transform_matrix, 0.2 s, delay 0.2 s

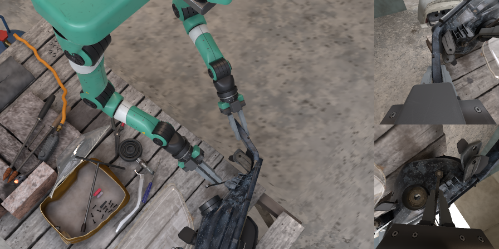R 398 -104 961, 83 16 -54, 21 79 57, 8. L 348 81 946, 72 -25 -65, -31 -95 2, 22. Base. Camera 650 -521 2559, -26 28 -92, 72 70 1
right matrix: -0.516 0.215 0.829 0.398 0.588 0.793 0.161 -0.104 -0.623 0.571 -0.535 0.961; gripper: 0.008
left matrix: 0.619 -0.312 0.721 0.348 -0.188 -0.950 -0.249 0.081 0.763 0.019 -0.646 0.946; gripper: 0.022
base: 0.000 0.000 0.000

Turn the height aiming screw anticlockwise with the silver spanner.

right matrix: -0.542 0.174 0.822 0.400 0.459 0.881 0.116 -0.095 -0.704 0.440 -0.558 0.967; gripper: 0.000
left matrix: 0.617 -0.311 0.723 0.349 -0.191 -0.950 -0.246 0.081 0.763 0.014 -0.646 0.947; gripper: 0.012
